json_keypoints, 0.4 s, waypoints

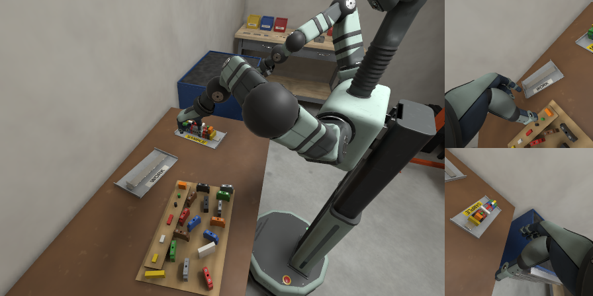R 460 -87 278, 0 0 -100, 100 0 0, 81, tips 13 -10 103, 18 89 104, 3 89 105, -11 90 102. L 462 326 278, 0 0 -100, -91 -41 0, 35, tips 13 -5 106, 13 -69 106, 5 -37 62, -8 -34 55. Base. Camera 72 726 718, 40 -62 -68, -82 -58 5
{"right": {"points": [460.4, -86.5, 397.9, 409.9, -86.7, 278.0, 510.5, -86.7, 277.8], "thumb": [12.5, -10.3, 103.3], "index": [17.8, 89.0, 104.3], "middle": [3.3, 89.5, 105.3], "ring": [-10.5, 89.9, 102.2]}, "left": {"points": [462.5, 325.4, 397.6, 436.7, 314.3, 277.7, 487.3, 337.0, 277.5], "thumb": [12.7, -4.6, 105.6], "index": [13.2, -68.7, 105.6], "middle": [5.1, -36.8, 62.1], "ring": [-8.4, -33.9, 55.0]}, "base": [0.0, 0.0, 0.000]}

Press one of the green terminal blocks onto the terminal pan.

{"right": {"points": [460.3, -86.5, 397.8, 409.9, -86.7, 277.9, 510.5, -86.7, 277.8]}, "left": {"points": [438.5, 369.2, 366.7, 417.4, 351.3, 246.9, 457.3, 386.9, 246.5], "thumb": [12.7, -9.7, 104.7], "index": [12.9, -65.9, 105.0], "middle": [5.1, -36.8, 62.0], "ring": [-8.4, -33.9, 55.6]}, "base": [-0.3, 0.0, 0.000]}
